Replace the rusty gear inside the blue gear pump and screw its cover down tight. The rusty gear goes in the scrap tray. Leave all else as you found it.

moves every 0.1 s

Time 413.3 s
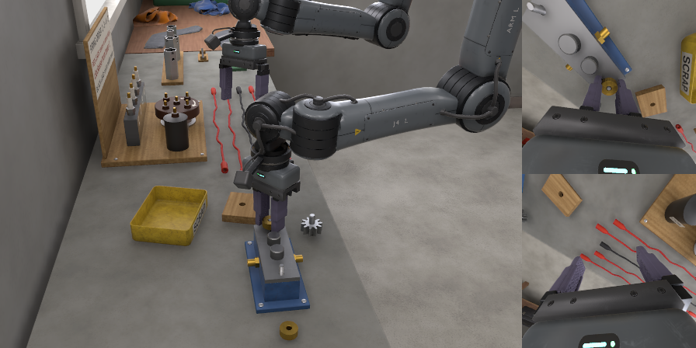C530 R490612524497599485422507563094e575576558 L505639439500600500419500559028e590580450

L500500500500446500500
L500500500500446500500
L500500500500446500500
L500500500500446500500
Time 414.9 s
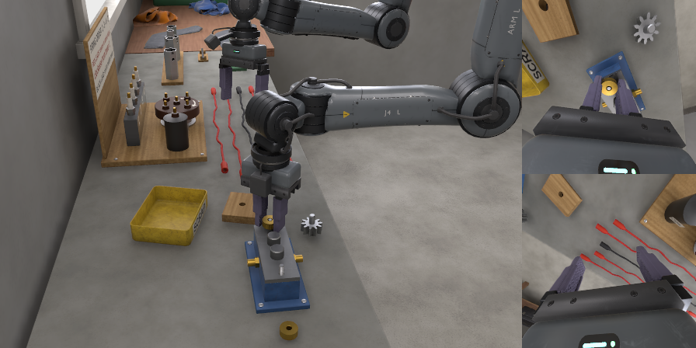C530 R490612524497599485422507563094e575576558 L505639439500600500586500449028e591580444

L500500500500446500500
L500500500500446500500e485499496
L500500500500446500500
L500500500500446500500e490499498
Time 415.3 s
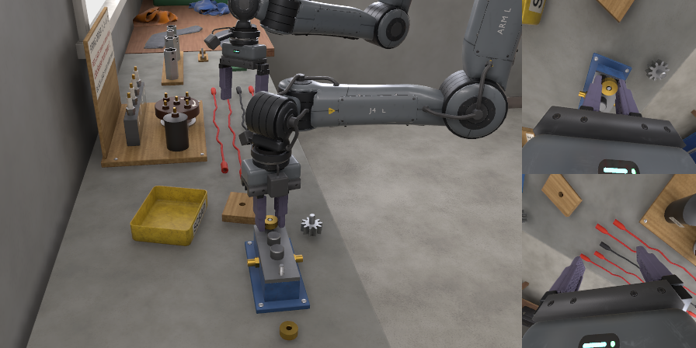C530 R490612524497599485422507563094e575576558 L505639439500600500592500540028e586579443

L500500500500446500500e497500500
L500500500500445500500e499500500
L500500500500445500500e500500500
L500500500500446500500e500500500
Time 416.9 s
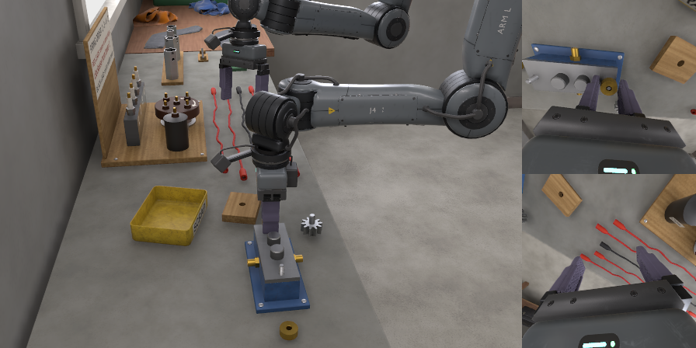C530 R490612524497599485422507563094e575576558 L504638439500600500504500600035e586579443

L500500500500550500500
L500500500500554500500
L500500500500554500500
L500500500501554500500
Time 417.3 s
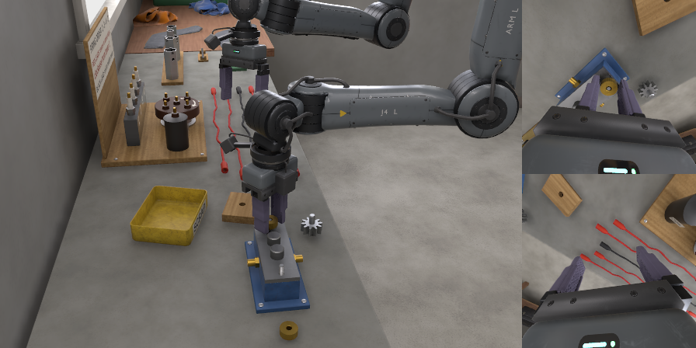C530 R490612524497599485422507563094e575576558 L504639439500600500569500572035e591580444

L500500499501554500500
L500500500500554501500
L501500500500554501500
L500500500500554500500
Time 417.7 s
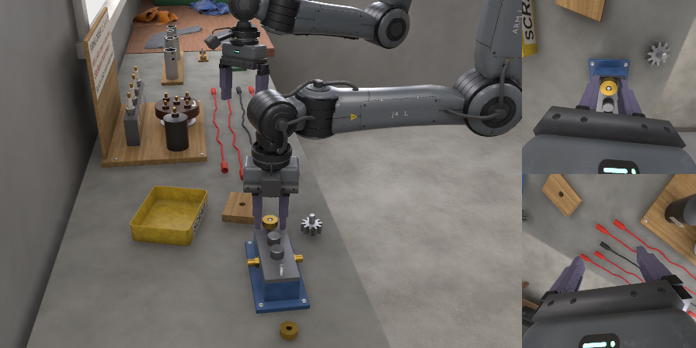C530 R490612524497599485422507563094e575576558 L505639439500600500599500487035e594580446

L500500500500554500500
L500500500500554500500
L500500500500554500500
L500500500500554500500
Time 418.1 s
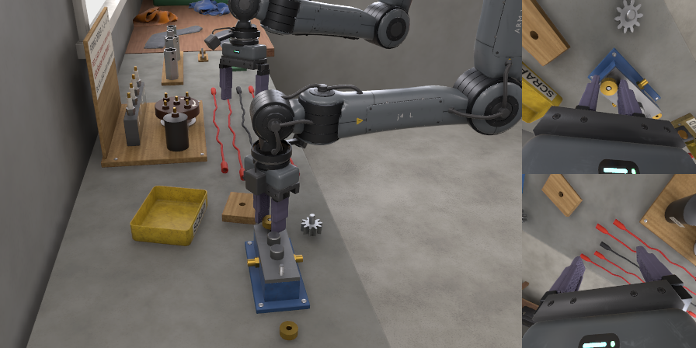C530 R490612524497599485422507563094e575576558 L505639439500600500556500417035e595580447

L500500500500554500500
L500500500500554500500
L500500500500554500500
L500500500500554500500
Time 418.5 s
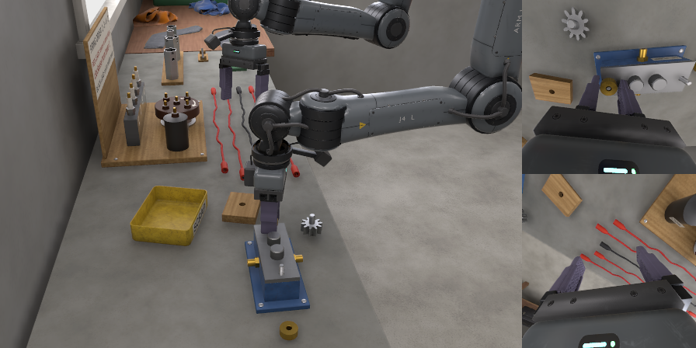C530 R490612524497599485422507563094e575576558 L505639439499600500477500403035e594580449

L500500500500554500500
L499500500500555499500
L500500500500554499500
L500499500500554500500
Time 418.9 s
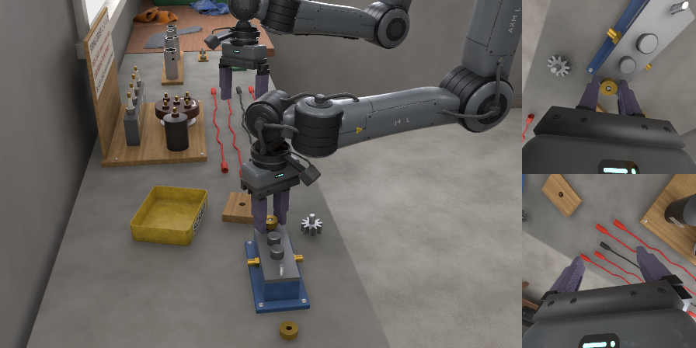C530 R490612524497599485422507563094e575576558 L505638439500600500412500452035e590580450

L500500500500554500500
L500500500500554500500
L500500501500554500500
L500500501500554500500
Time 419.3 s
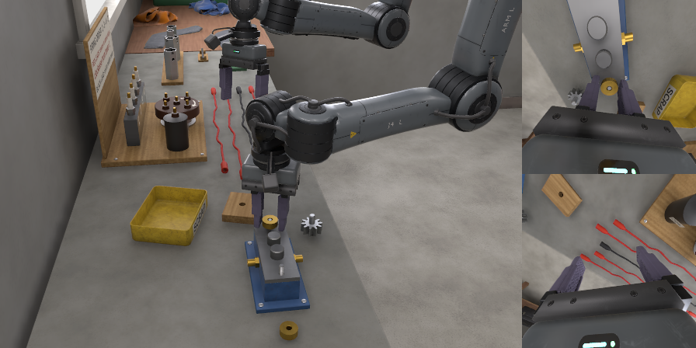C530 R490612524497599485422507563094e575576558 L505639439500600500406500533035e586579450

L499500500500554500500e493500502
L500500499500555500500e500500502
L501500500500554500500e501500501
L500500500500554500500e500499500
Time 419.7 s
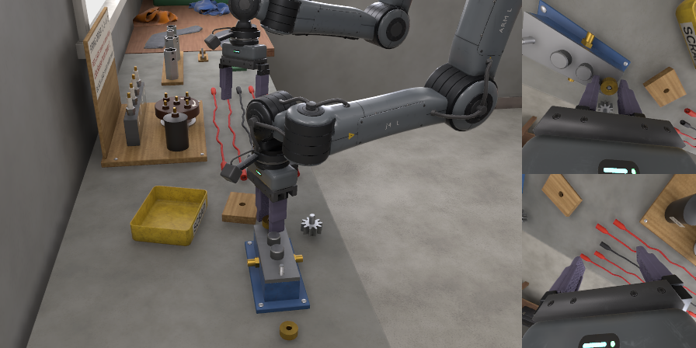C530 R490612524497599485422507563094e575576558 L505638439500600500452500588035e584579450

L500500500500552500486e501500500
L500500500500535500500
L500500500500516500500
L500500500500506500500
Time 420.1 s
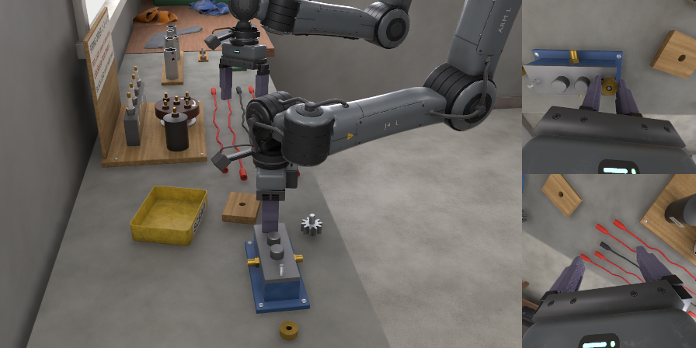C530 R490612524497599485422507563094e575576558 L505639439500600500504500600028e584579450

L500500500
hold
hold
L500500500500500500490
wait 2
L500500500500487500500
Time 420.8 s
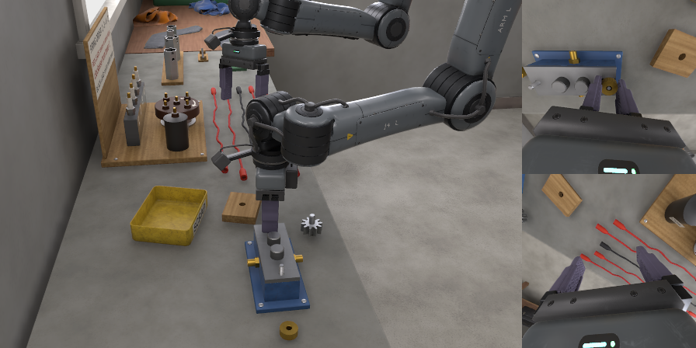C530 R490612524497599485422507563094e575576558 L505639439500600500502500600028e583579451

L500500500500473500500
L500500500500461500500
L500500500500451500500
L500500500500446500500
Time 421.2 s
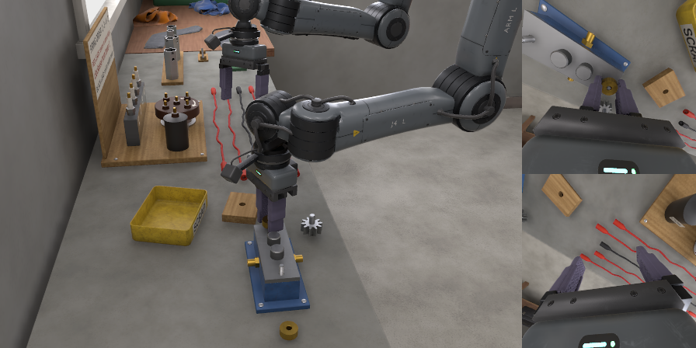C530 R490612524497599485422507563094e575576558 L505638439500600500450500587028e587579450

L500500500500446500500
L500500500500446500500
L500500500500445500500
L500500500500445500500
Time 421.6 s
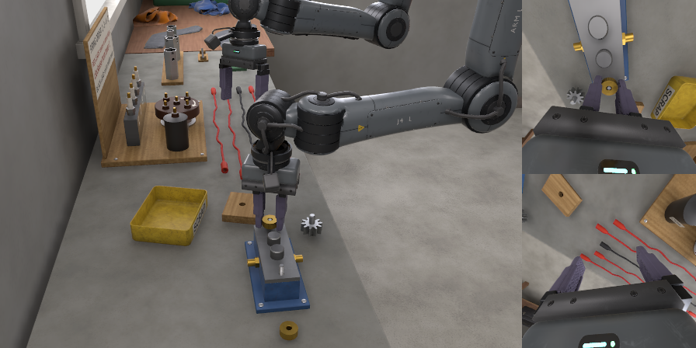C530 R490612524497599485422507563094e575576558 L505638439500600500401500510028e592580449

L500500500500446500500
L500500500500446500500
L500500500501446500500
L500500500501445500500
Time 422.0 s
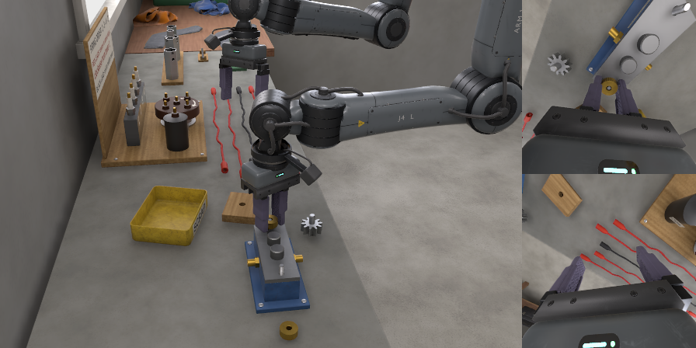C530 R490612524497599485422507563094e575576558 L505638439500600500419500442028e594580448

L500500500500446500500
L500500500500446500500
L500500500501445500500
L500500500500445500500
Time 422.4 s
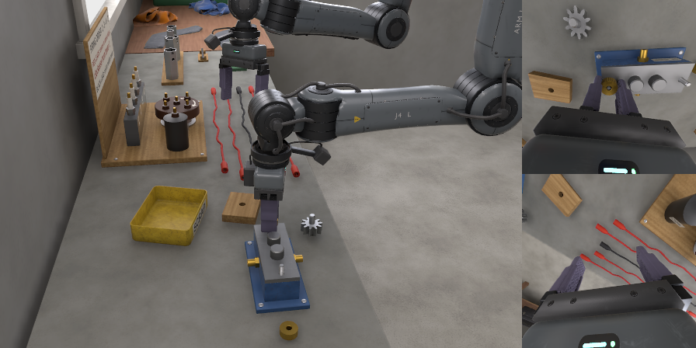C530 R490612524497599485422507563094e575576558 L504638439500600500500500400028e595580447

L500500500500446500500
L500500500501446500500
L500500500500446500500
L500500500500446500500
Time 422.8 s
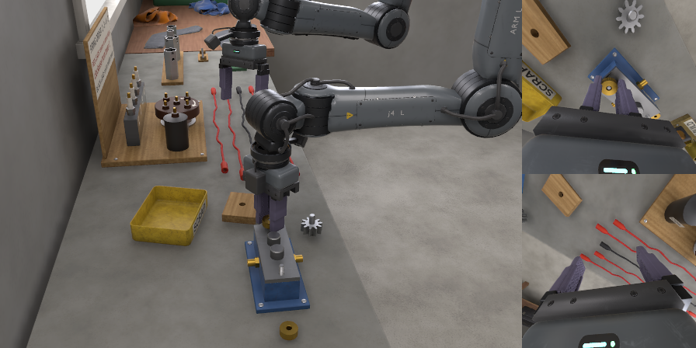C530 R490612524497599485422507563094e575576558 L505638439500600500574500433028e593580445

L500500500500445500500
L500500500500445500500
L500500500500446500500e487499497
L500500500500446500500
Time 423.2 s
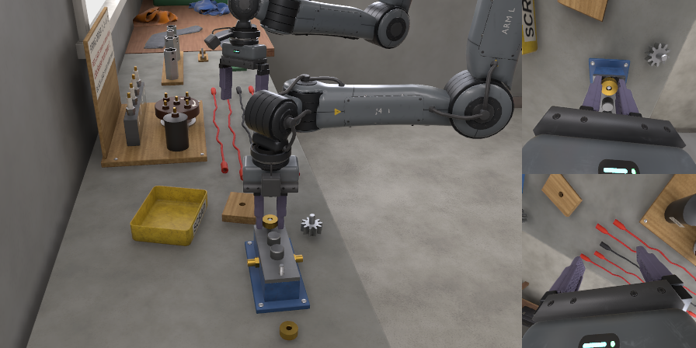C530 R490612524497599485422507563094e575576558 L505638439500600500600500510028e589579443

L500500500500446500500
L500500500500446500500
L500500500500445500500e497500499
L500500500500446500500e502501500
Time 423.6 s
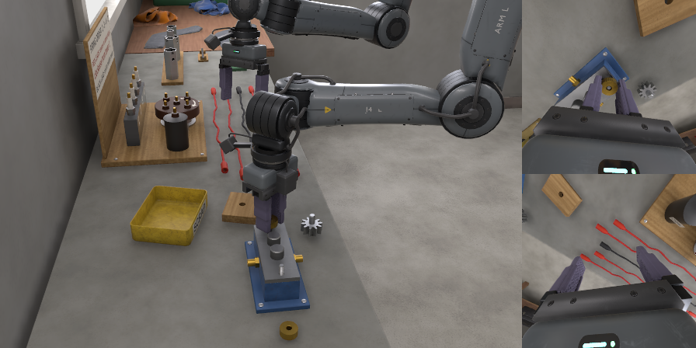C530 R490612524497599485422507563094e575576558 L505638439500600500559500581028e585579442

L500500500500446500500e502501500
L500500500500446500500e501500500
L500500500500449500510e500500500
L500500500500465500507
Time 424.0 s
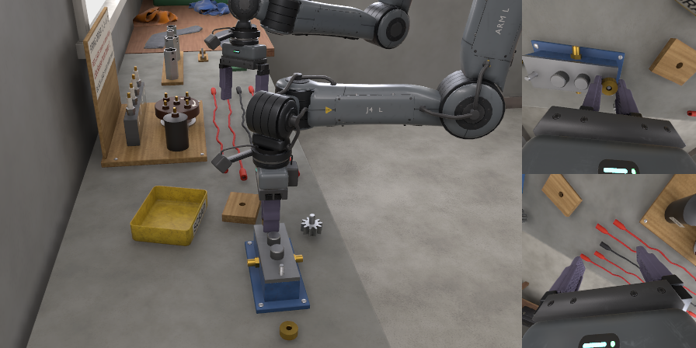C530 R490612524497599485422507563094e575576558 L505638439500600500486500599028e585579442

L500500500500483500500
L500500500500494500500
hold
hold
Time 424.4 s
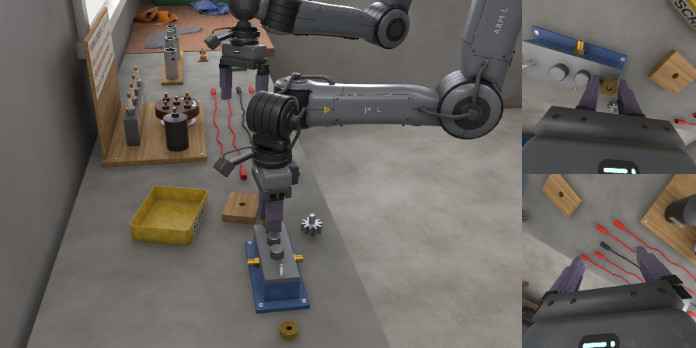C530 R490612524497599485422507563094e575576558 L505638439500600500477500597035e584579442

hold
hold
L500500500500512500500
L500500500500526500500
L500500500500540500500
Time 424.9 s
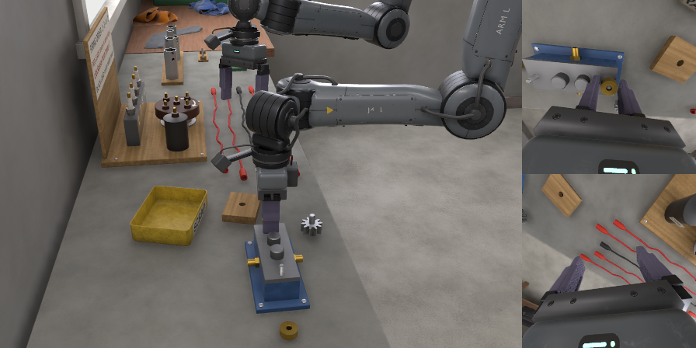C530 R490612524497599485422507563094e575576558 L505638439500600500496500600035e585579442

L500500500500550500500
L500500500500553500500
L500500500500554500500
L500500500500554501500
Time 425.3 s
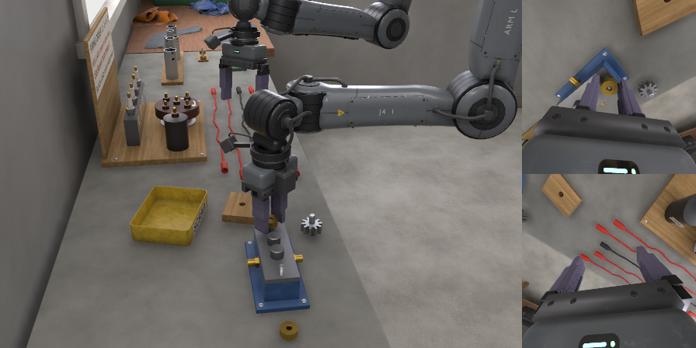C530 R490612524497599485422507563094e575576558 L504638439501600500569500573035e590580443

L500500500500554501500
L500500500500554500500
L500500500500555500500
L500500500500554500500
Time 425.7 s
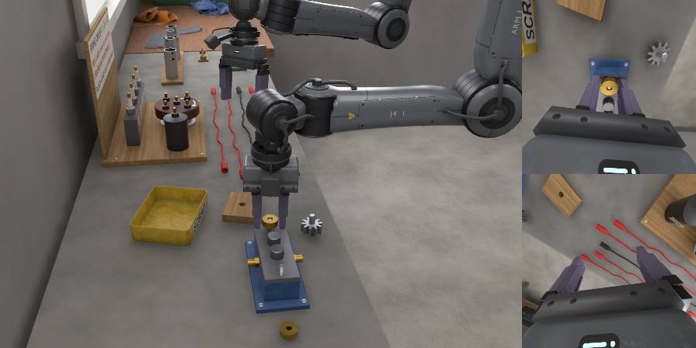C530 R490612524497599485422507563094e575576558 L504638439500600500600500497035e594580445

L500500500500554500500
L500500500500554500500
L500500500500554500500
L500500500500555500500
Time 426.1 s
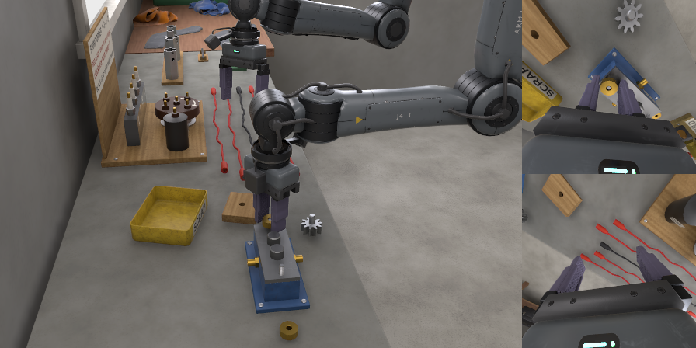C530 R490612524497599485422507563094e575576558 L505638439500600500565500424035e595580447

L500500500500555500500
L500500500500554499500
L500500500500554499500
L500500500500554500500
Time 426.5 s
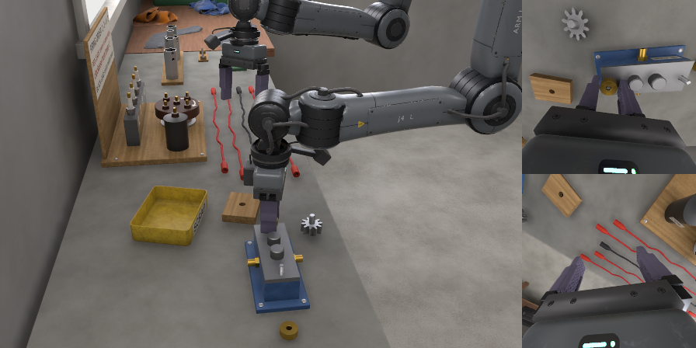C530 R490612524497599485422507563094e575576558 L505638439500600500477500403035e594580448

L500500500500554500500
L500500500500554500500
L499499500500554500500
L500500500500555500500e486499504
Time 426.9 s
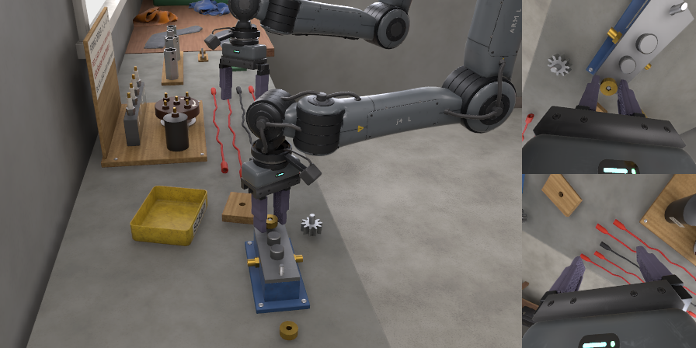C530 R490612524497599485422507563094e575576558 L505638439500600500412499452035e591580450

L500500500500555500500
L500500500500554499500
L500500501500554499500
L500500501500554500500e492499501
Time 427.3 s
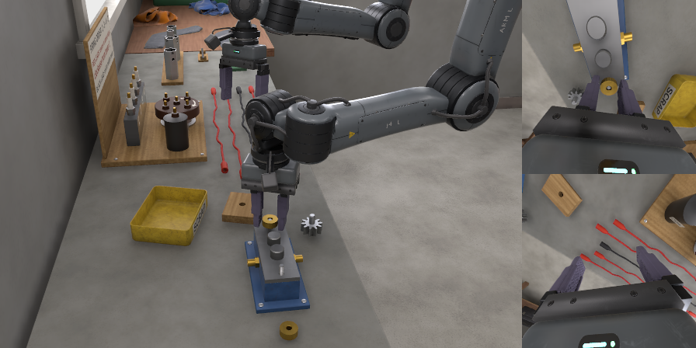C530 R490612524497599485422507563094e575576558 L504638439500600500406500533035e585579451

L500500500500554500500e497499500
L501501499500554499500e500500500
L500500500500555500500e500500501
L500499500500555500500e500500501
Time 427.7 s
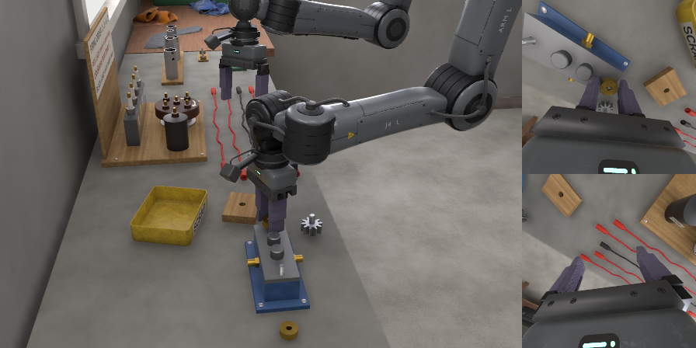C530 R490612524497599485422507563094e575576558 L505638439500600500461500592035e584579451

L500500500500551500486e500500500
L500500500500535500500
L500500500500517500500
hold
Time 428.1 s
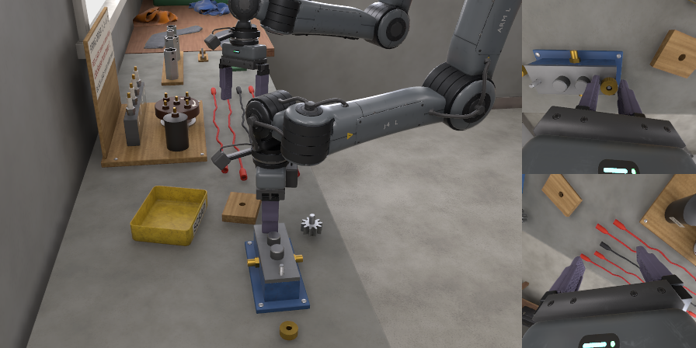C530 R490612524497599485422507563094e575576558 L505638439500600500504500600035e583579451

L500500500500501500500
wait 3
L500500500500500500490
hold
hold
L500500500500487500500
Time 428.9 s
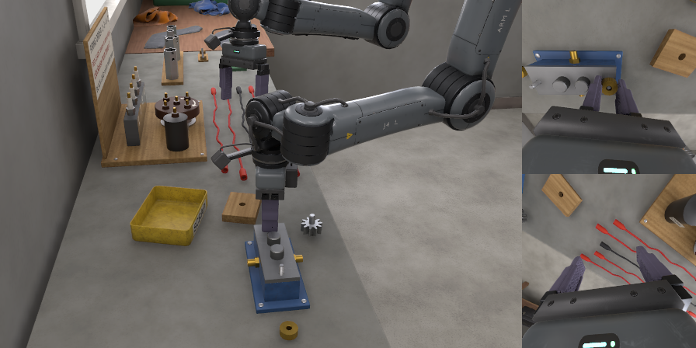C530 R490612524497599485422507563094e575576558 L505638439500600500502500600028e583579451

L500500500500473500500
L500500500500461500500
L500500500500451500500
L500499500500446500500
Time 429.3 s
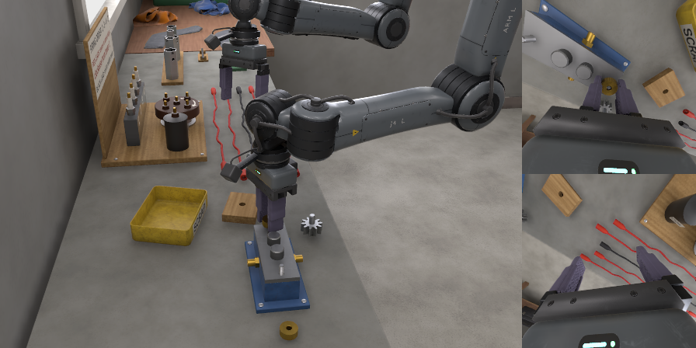C530 R490612524497599485422507563094e575576558 L505638439500600500441500581028e587579451

L500499500500446500500
L500499500500446500500
L500499500500446500500
L500499500500446500500
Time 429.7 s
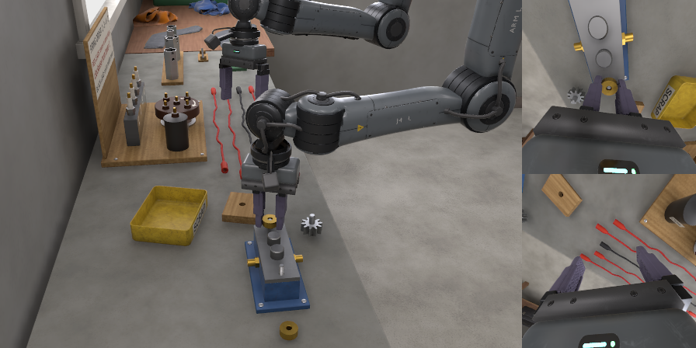C530 R490612524497599485422507563094e575576558 L505638439500600500401500511028e591580450

L500499500500445500500
L500499500500445500500
L500499500500446500500
L500499500500446500500
